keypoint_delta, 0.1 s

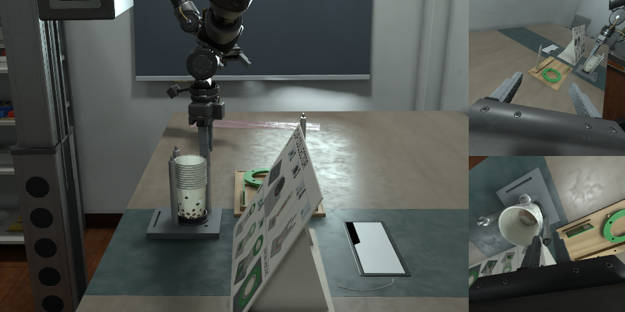R -73 438 1320, 1 100 0, 23 0 97, 24. L -4 341 1882, 43 31 -85, -89 -2 -46, 88. Base. Camera 625, 0 33 94, 100 1 0

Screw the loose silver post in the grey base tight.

R500500500506500524495500477 L500500500 B500500500
